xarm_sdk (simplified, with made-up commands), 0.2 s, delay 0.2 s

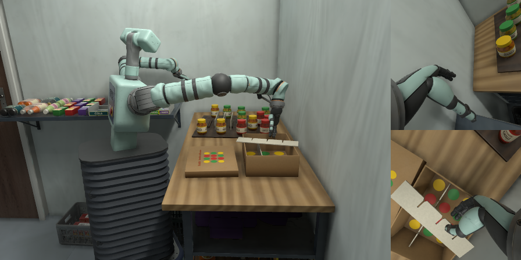R 561 -426 115, -56 -66 -50, 32 38 -87, 22, tips 13 22 104, 18 56 105, 4 57 105. L 475 435 172, 0 0 -100, -97 -25 0, 81, tips 13 10 103, 18 -89 104, 3 -90 105. Base. Camera -168 -1490 546, 32 89 -31, 93 -35 -4
right.set_servo_cartesian([561.5, -425.7, 115.3, -119.9, -0.2, 140.0])
right.set_gripper_position(230)
right.move_thumb(13.1, 22.3, 104.2)
right.move_index(18.1, 56.2, 105.3)
right.move_middle(3.8, 57.3, 105.0)
left.set_servo_cartesian([475.2, 434.8, 171.8, -179.9, 0.0, -75.4])
left.set_gripper_position(850)
left.move_thumb(12.7, 10.3, 103.3)
left.move_index(17.8, -89.0, 104.3)
left.move_middle(3.5, -89.5, 105.2)
base.move(0.0, 0.0, 0.0)

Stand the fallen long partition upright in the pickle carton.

right.set_servo_cartesian([557.5, -429.6, 106.9, -120.0, -0.2, 140.0])
right.set_gripper_position(236)
right.move_thumb(13.1, 21.8, 104.2)
right.move_index(18.4, 56.4, 105.3)
right.move_middle(3.8, 57.6, 105.0)
left.set_servo_cartesian([474.8, 434.1, 172.1, -180.0, 0.0, -75.4])
base.move(0.1, 0.0, 0.0)
